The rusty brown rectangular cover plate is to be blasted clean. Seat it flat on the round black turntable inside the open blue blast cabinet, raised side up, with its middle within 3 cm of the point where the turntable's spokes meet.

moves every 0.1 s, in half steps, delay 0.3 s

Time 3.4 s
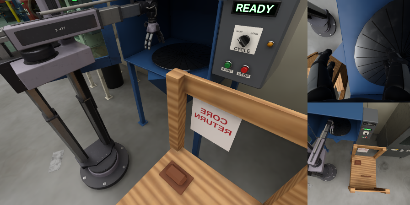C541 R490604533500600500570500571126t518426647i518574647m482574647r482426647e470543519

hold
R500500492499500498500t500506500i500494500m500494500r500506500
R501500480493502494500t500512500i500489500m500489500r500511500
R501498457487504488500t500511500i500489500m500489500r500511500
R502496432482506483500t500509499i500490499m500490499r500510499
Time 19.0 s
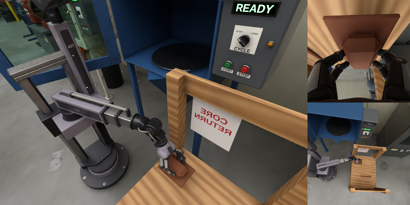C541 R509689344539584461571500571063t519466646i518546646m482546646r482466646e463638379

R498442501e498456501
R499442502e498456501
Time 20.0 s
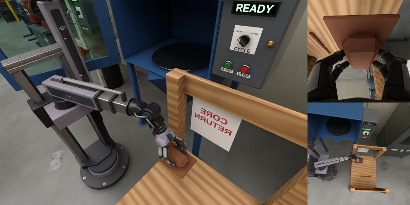C541 R509664344538584462571500571063t519466646i518546646m482546646r482466646e463613379

R498440501e497456503
R498442501e498456501
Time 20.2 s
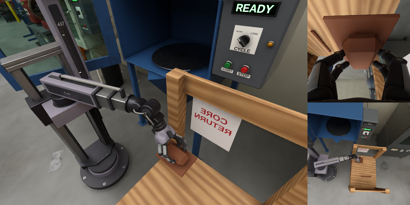C541 R509660344538584462571500571063t519466646i518546646m482546646r482466646e463608379

R498440501e498456501
R498444501e500456500
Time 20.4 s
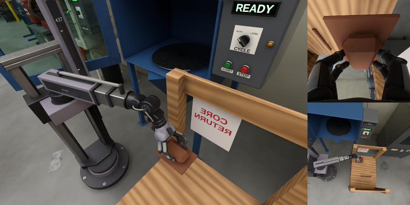C541 R509654344539584461571500571063t519466646i518546646m482546646r482466646e463604379

R498442501e498456501
R499444502e499456502
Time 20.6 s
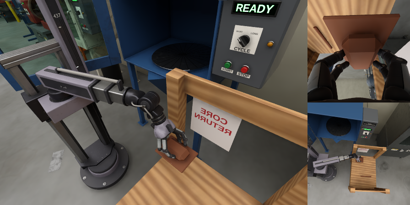C541 R509649344539584461571500571063t519466646i518546646m482546646r482466646e463599379

R499442502e499456502
R498444501e498456501
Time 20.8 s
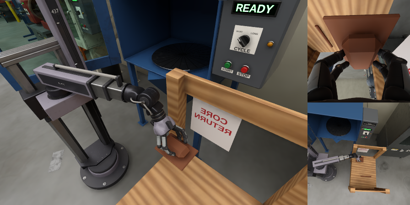C541 R509645344538584462571500571063t519466646i518546646m482546646r482466646e463594379

R498444501e498456501
R498444501e498454499
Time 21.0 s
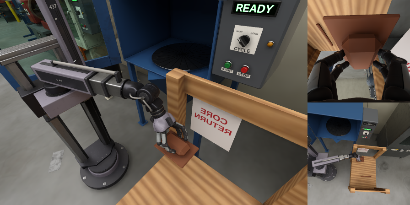C541 R509640344538584462571500571063t519466646i518546646m482546646r482466646e463588379

R498450501e501456498
R498460501e503460497
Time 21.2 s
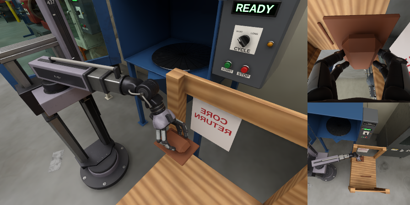C541 R509634344538584462571500571063t519466646i518546646m482546646r482466646e463584379

R499468502e505470495
R498480501
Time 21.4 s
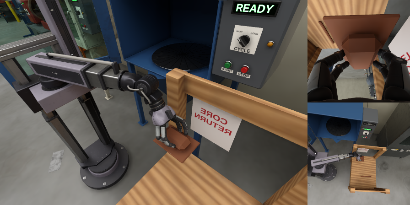C541 R509631344538585462571500571063t519466646i518546646m482546646r482466646e463579378

R498490501
hold
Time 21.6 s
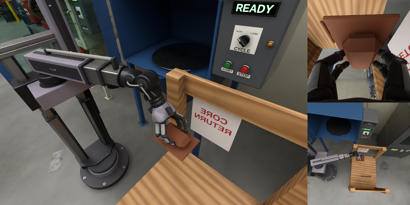C541 R509627344537585463571500571063t519466646i518546646m482546646r482466646e464574378

hold
R488500513500506500500
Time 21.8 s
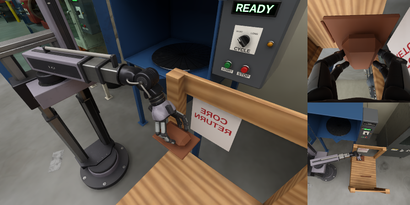C541 R509626344537585463571500571063t519466646i518546646m482546646r482466646e464573378

R476500529500512500500
R457498553500520500500
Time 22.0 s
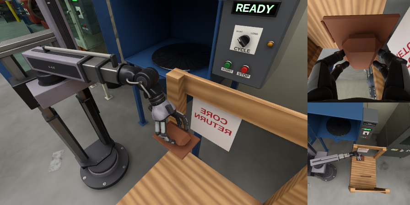C541 R509626344537585463571500571063t519466646i518546646m482546646r482466646e464573378

R441498571501528498500
R432500583502534501500
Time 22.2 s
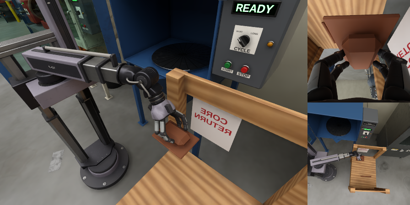C541 R506626348534586461575500566063t519466646i518545646m482546646r482466646e462573381

R430500591502536501500
R435500594502536501500
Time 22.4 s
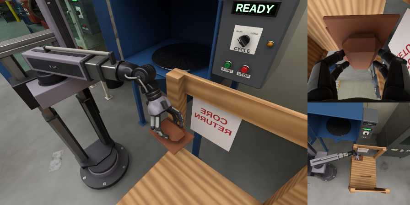C541 R499626356530585457582500557063t519466646i518546646m482546646r482466646e458573389

R442500594502534501500
R446500599502532501500
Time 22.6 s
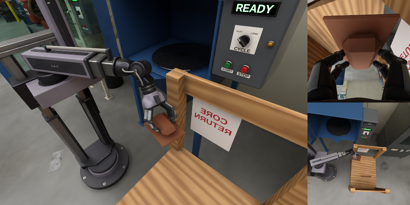C541 R491626366524586454589500546063t519466646i518546646m482546646r482466646e454573399

R452500603502528501500
R461500606502524501500
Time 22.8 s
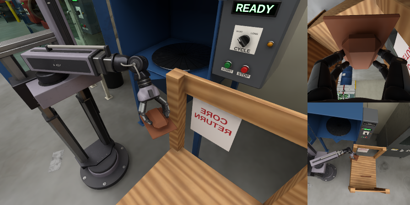C541 R485626376518586452594500534063t519466646i518546646m482546646r482466646e450573409

R473502607502520501500
R485502610502512501500
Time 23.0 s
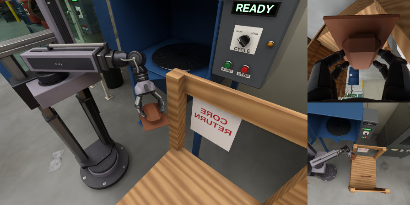C541 R480626387512586450597500525063t519466646i518545646m482546646r482466646e448573418

R493502612
R499500612502496501500
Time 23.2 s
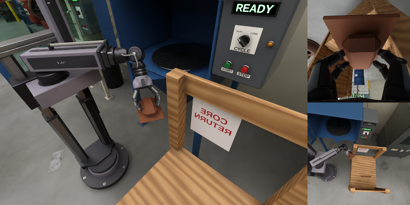C541 R478626395510586450598500519063t519467646i518546646m482546646r482466646e447573428

R508500610502490499500
R520500611502482499500
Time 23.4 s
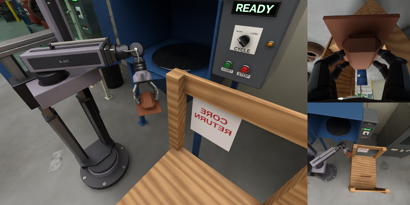C541 R477626407509586449598500517063t519467646i518546646m482546646r482466646e447573437

R529500607502478501500
R538500605502472501500
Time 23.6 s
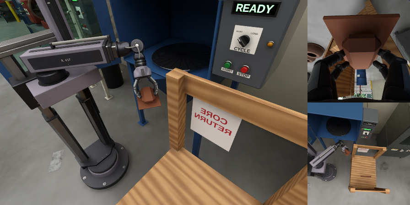C541 R478626419511586450598500521063t519467646i518546646m482546646r482466646e446573446

R544500605502468501500
R548500600500468500500
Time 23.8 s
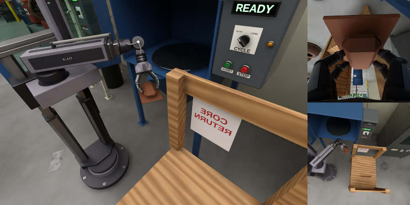C541 R481626430514586451596500528063t519466646i518546646m482546646r482466646e447573455

R550500598500466500500
R552500601502464499500
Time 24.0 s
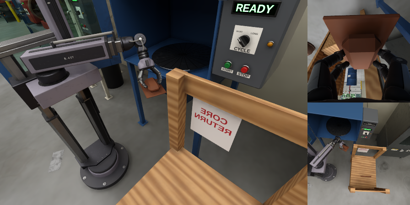C541 R487626444521586453591500541063t519467646i518546646m482546646r482466646e449573463

R550500598502466499500
R551500596500466500500
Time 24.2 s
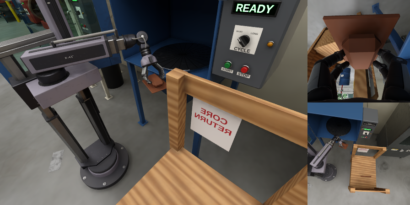C541 R491626452525586455587501550063t519467646i518546646m482546646r482467646e452573471

R553500595500464500500
R553500595502464499500
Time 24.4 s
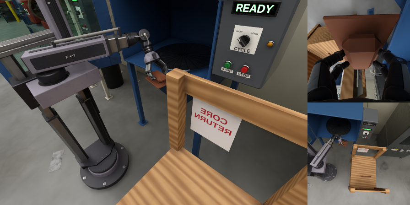C541 R497626463531586459580500561063t519467646i518546646m482546646r482467646e454573478

R553500597502464499500
R551498595500464500500
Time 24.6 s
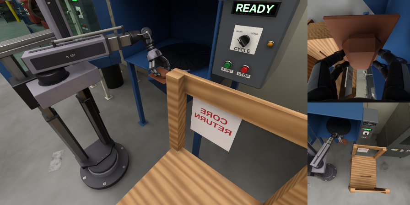C541 R502626473536586463571501570063t519467646i518546646m482546646r482466646e458573485

R551498596500464500500
R551498596502464499500
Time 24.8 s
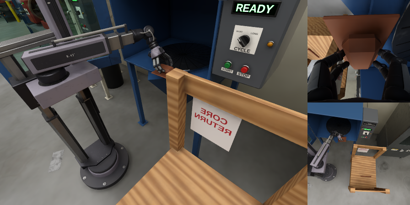C541 R509626484541586469561500579063t519467646i518546646m482546646r482467646e461573492

R549500594502464499500
R551500595502464501500
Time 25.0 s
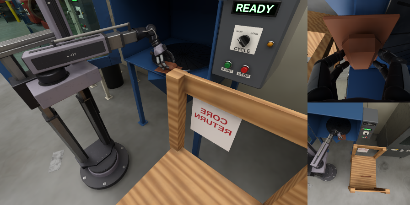C541 R514626494544586474550501587063t519467646i518546646m482546646r482467646e465573498

R551500596500464500500
R549498596501464498500
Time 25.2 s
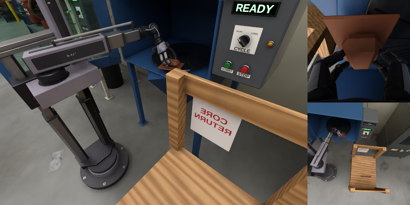C541 R522626507548586482534500594063t519467646i518546646m482546646r482467646e469573504

R547498594502466499500
R547498594502466501500
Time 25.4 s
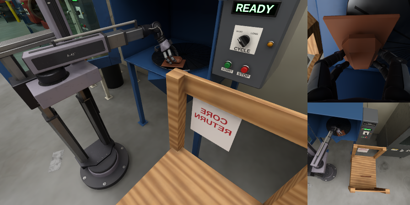C541 R526626516550586487525501597063t519467646i518546646m482546646r482467646e474573510

R547500595500464500500
R547498595500464500500t500532488r500545481
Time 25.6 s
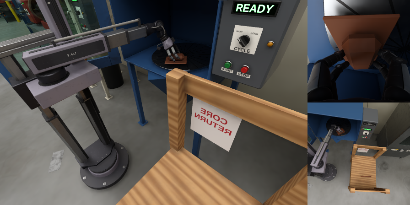C541 R532626526551586494512500599063t519467646i518546646m482546646r482466646e479573516

R547498595502464499500
R541498586502466499500
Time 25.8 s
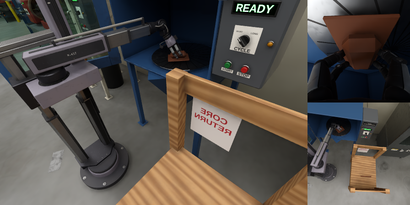C541 R537626537551586500499501600063t519467646i518546646m482546646r482467646e484573523

R534498573502472499500
R525498552500480500500
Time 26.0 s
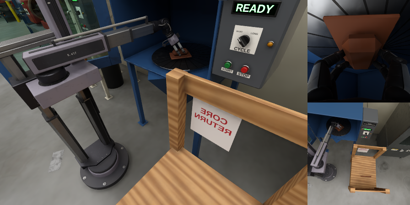C541 R542626547551586507485500599063t519467646i518546646m482546646r482466646e490573529

R514498531500488500500
R503498511
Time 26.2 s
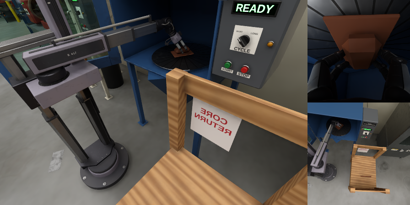C541 R547626557550586514473500596063t519467646i518546646m482546646r482466646e495573533

R498498501
hold
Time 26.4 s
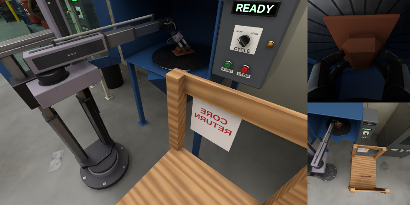C541 R549626560549586515470500595063t519467646i518546646m482546646r482466646e497573536

hold
hold
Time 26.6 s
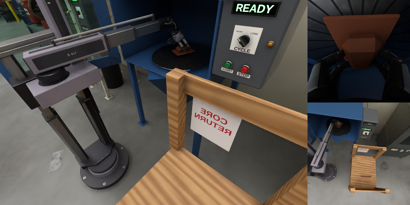C541 R549626560549586516469500595063t519466646i518546646m482546646r482466646e498573536

Re501508498
R498508499e495516497
R498524499e497528497
R498534499e497538497
R497530497e495536497
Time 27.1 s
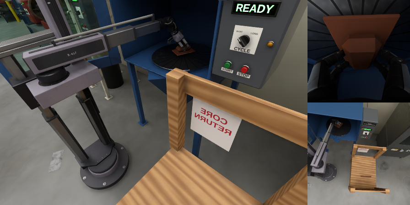C541 R549627560549586516469500595063t519466646i518546646m482546646r482466646e498574536

R497516497e495524497
Re501510498
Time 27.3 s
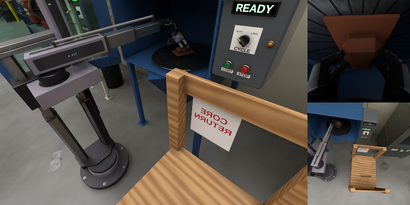C541 R549630560549586516470500595063t519467646i518546646m482546646r482466646e498578536

hold
hold
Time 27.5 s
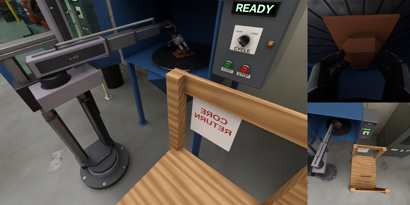C541 R549632560550585516470500595063t519467646i518546646m482546646r482466646e497580536

hold
R499506502t500520495i500468495m500468495r500529492
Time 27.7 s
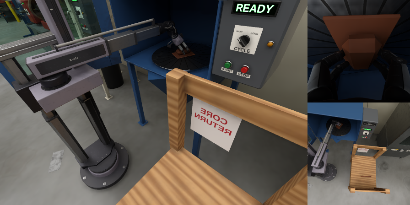C541 R548633560550585516470500595063t519467646i518546646m482546646r482466646e497580536

Rt500503499i500494500m500494500r500505499
Rt500499500i500501500m500501500r500499500
R502504501t500499500i500501500m500501500r500499500
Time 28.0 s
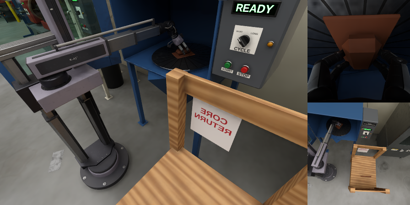C541 R548633560550585516470500595063t519466646i518546646m482546646r482466646e497580536

Rt500499500i500502500m500502500r500499500
Rt500498500i500502500m500502500r500499500
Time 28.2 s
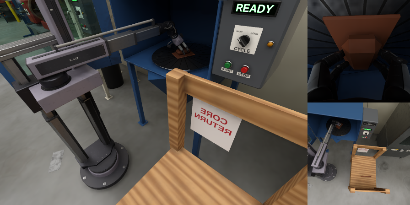C541 R548633560550585516469500595065t518465646i518546646m482546646r482465646e497581536

Rt500489500i500507500m500507500r500490500
Rt500484500i500514500m500512500r500483500
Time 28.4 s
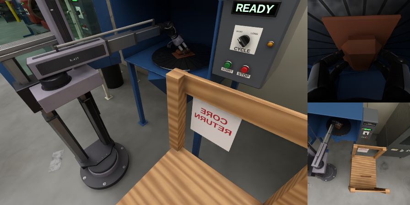C541 R548633560549585516469500595068t518464646i518548646m482548646r482464646e497581536

Rt500484500i500519500m500512500r500483500
Ri500517499m500506500
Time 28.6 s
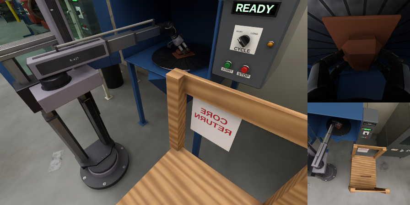C541 R548633560549585516469500595073t518460646i518549646m482550646r482461646e498581536

Ri500507499m500501500
Ri500496500m500497500
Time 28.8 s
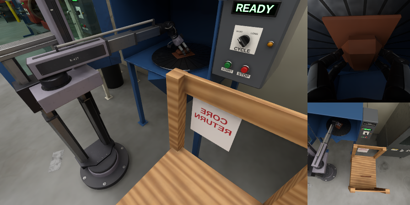C541 R548633560549585516469500595090t518451646i518557647m482557647r482452647e498581536

R500496500501500498500i500492501m500496500
R500490500503500490500i500492501m500496500
